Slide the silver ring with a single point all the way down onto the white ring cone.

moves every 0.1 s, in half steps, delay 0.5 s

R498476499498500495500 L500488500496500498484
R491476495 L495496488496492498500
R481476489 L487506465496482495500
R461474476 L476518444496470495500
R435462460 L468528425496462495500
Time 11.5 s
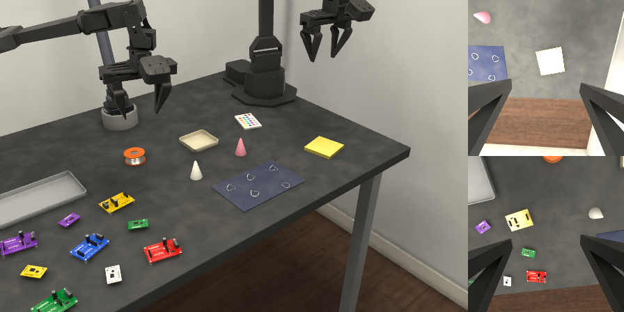C531 R451607467499600500585501553066 L553596516500600501585500553066

R411454442 L463532418496456495500
R394454432 L460534416496454495500
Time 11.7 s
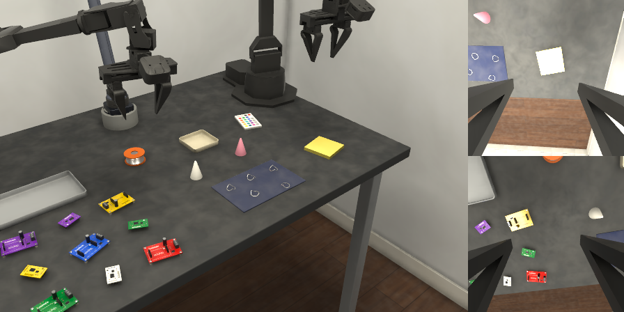C531 R451607467499600500585501553066 L553596516500600501585500553058

R388458429500502488500 L458534415496454495500
R389460432 L458534415496454495500
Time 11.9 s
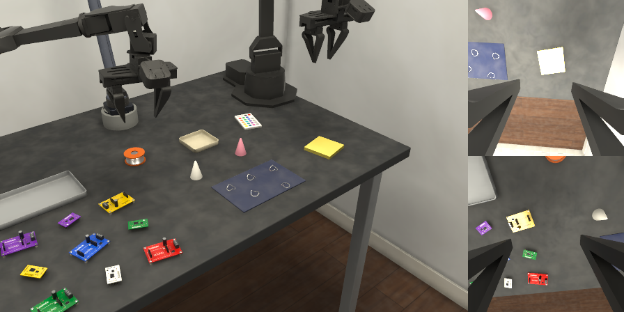C531 R450610467496600500585503553066 L552597514500600501581499558050

R404464442 L460536416496454495500
R426466457 L460536416495454497500
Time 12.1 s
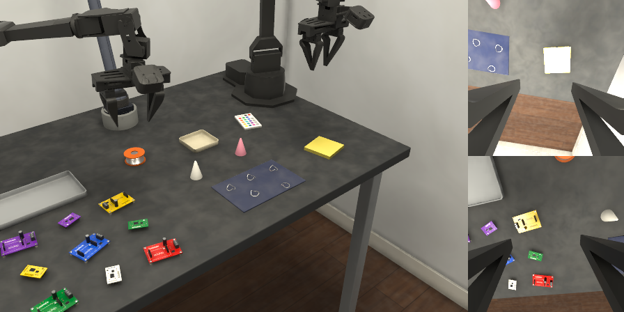C531 R443610463496600500584504554066 L549600508501600501572498570050

R451470473 L460538416495454497500
R472470485 L460542416495454497500
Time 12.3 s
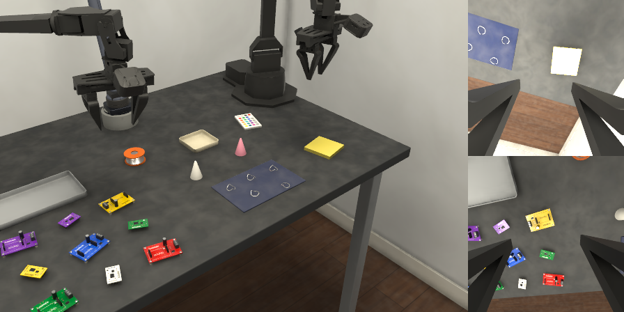C531 R435610457496600500584503553066 L546604502502600501562498579050

L460546419496454498500
L461548421496454498500
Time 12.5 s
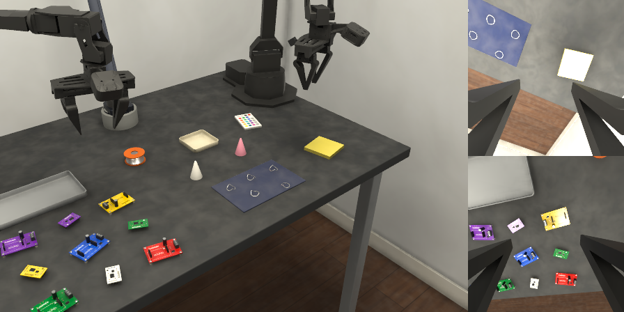C531 R429609453497600500585503553066 L544606497503600501553497585050

L463552427496454498500
L465558431495454497500
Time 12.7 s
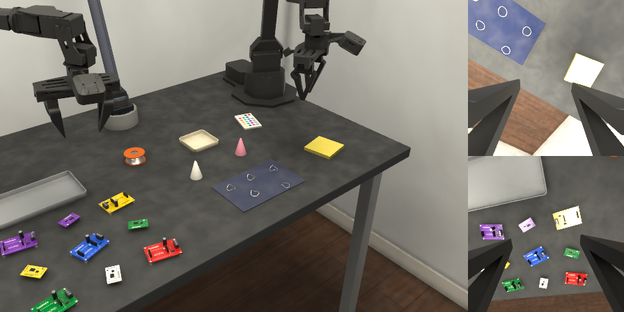C531 R423609450497600501585502553066 L541610491504600502541497591050

L469564440495454497500
L473570446495454497500
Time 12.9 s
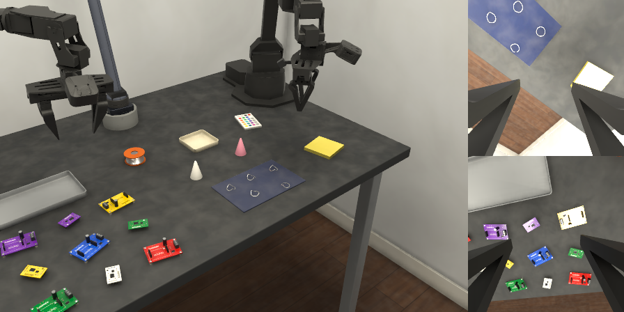C531 R421609449497600501585502553066 L538614485504600502529497596050

L478574453495454497500
L483576461496456498500
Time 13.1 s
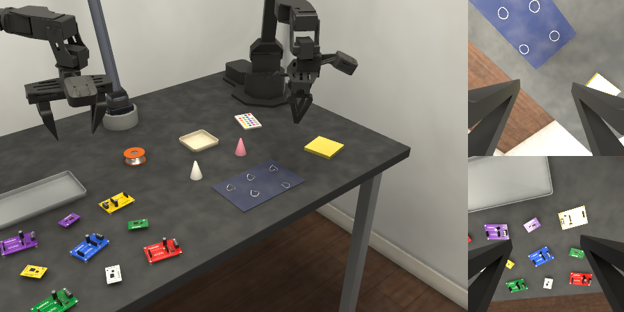C531 R421609449497600501585502553066 L535618480504600503516497599050

L486568467496460498500
L488554473496468498500
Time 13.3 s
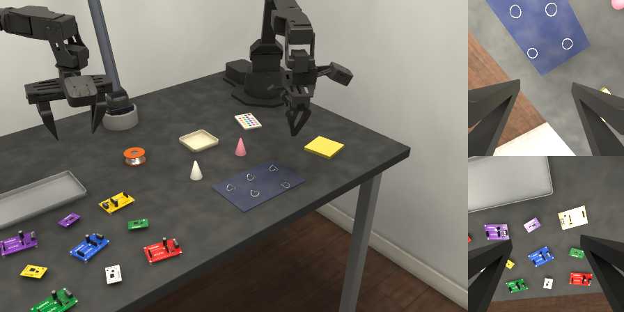C531 R421609449497600501585502553066 L532625474504600503499497600050

L489532478494478499500
L493512484
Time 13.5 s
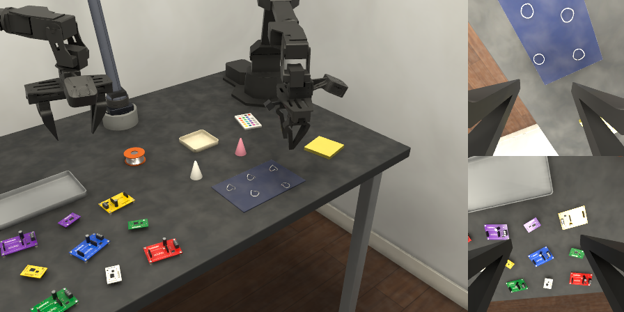C531 R421609449497600501585502553066 L531630471505600504489497599050

hold
hold
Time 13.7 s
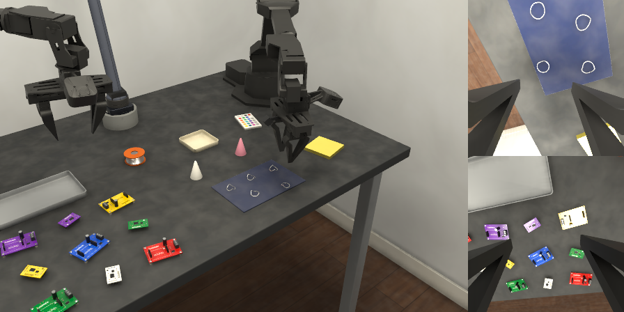C531 R421609449497600501585502553066 L529637469505600505476497597050

L498492495497498501487
L504486497494496499500
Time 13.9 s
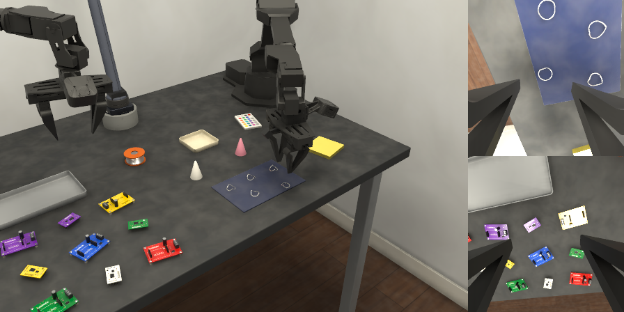C531 R421609449497600501585502553066 L529642468505600506467496594050

L511484501493494501500
L512510507496492500500
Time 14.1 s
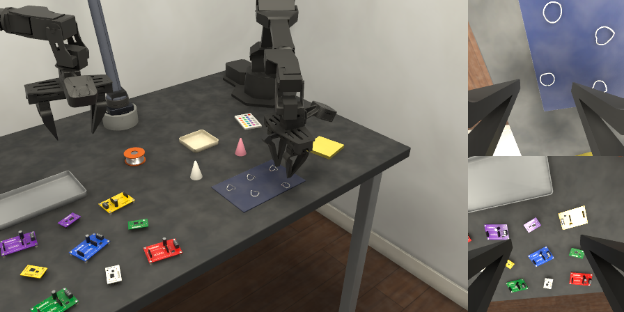C531 R421609449497600501585502553066 L528643467505600504465498594050

L515532510502492501500
L511536506
